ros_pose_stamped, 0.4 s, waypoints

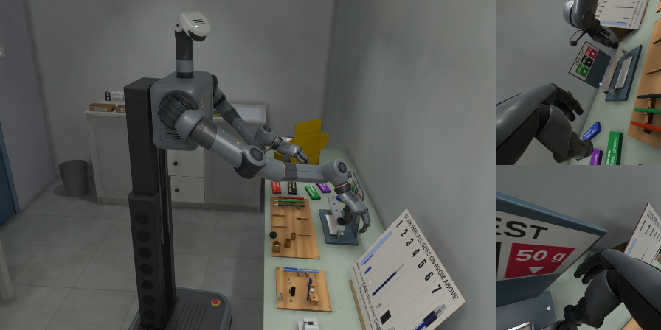R 726 -101 94, 0 0 -100, 77 -63 0, 50, tips 17 16 123, 27 82 125, 6 82 124, -13 40 67. L 502 260 149, 51 15 -85, -78 49 -39, 45, tips 17 -16 123, 26 -78 124, 6 -78 124, -13 -40 67. Base. Camera 489 -1420 897, -12 90 -41, 99 15 4
right_pose: {position: {x: 0.7263, y: -0.1010, z: 0.0945}, orientation: {x: 0.903, y: 0.429, z: 0.001, w: 0.001}}
right_gripper: {position: 0.0497}
right_thumb: {thumb_x: 0.0174, thumb_y: 0.0160, thumb_z: 0.1231}
right_index: {index_x: 0.0268, index_y: 0.0823, index_z: 0.1248}
right_middle: {middle_x: 0.0056, middle_y: 0.0821, middle_z: 0.1242}
right_ring: {ring_x: -0.0131, ring_y: 0.0401, ring_z: 0.0665}
left_pose: {position: {x: 0.5024, y: 0.2598, z: 0.1491}, orientation: {x: -0.501, y: 0.821, z: -0.073, w: 0.265}}
left_gripper: {position: 0.0455}
left_thumb: {thumb_x: 0.0172, thumb_y: -0.0158, thumb_z: 0.1234}
left_index: {index_x: 0.0264, index_y: -0.0780, index_z: 0.1244}
left_middle: {middle_x: 0.0056, middle_y: -0.0776, middle_z: 0.1240}
left_ring: {ring_x: -0.0131, ring_y: -0.0404, ring_z: 0.0666}
base: {forward: 0.0000, left: 0.0000, turn_left: 0.000}

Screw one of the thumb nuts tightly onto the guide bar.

right_pose: {position: {x: 0.7089, y: -0.1115, z: 0.0934}, orientation: {x: 0.903, y: 0.430, z: 0.001, w: 0.001}}
right_gripper: {position: 0.0568}
right_thumb: {thumb_x: 0.0141, thumb_y: 0.0078, thumb_z: 0.1231}
right_index: {index_x: 0.0264, index_y: 0.0821, index_z: 0.1248}
right_ring: {ring_x: -0.0133, ring_y: 0.0402, ring_z: 0.0660}
left_pose: {position: {x: 0.5015, y: 0.2603, z: 0.1500}, orientation: {x: -0.501, y: 0.821, z: -0.073, w: 0.266}}
left_gripper: {position: 0.0458}
left_thumb: {thumb_x: 0.0173, thumb_y: -0.0155, thumb_z: 0.1235}
left_index: {index_x: 0.0263, index_y: -0.0782, index_z: 0.1244}
left_middle: {middle_x: 0.0056, middle_y: -0.0778, middle_z: 0.1241}
left_ring: {ring_x: -0.0131, ring_y: -0.0404, ring_z: 0.0659}
base: {forward: 0.0000, left: 0.0000, turn_left: -0.001}
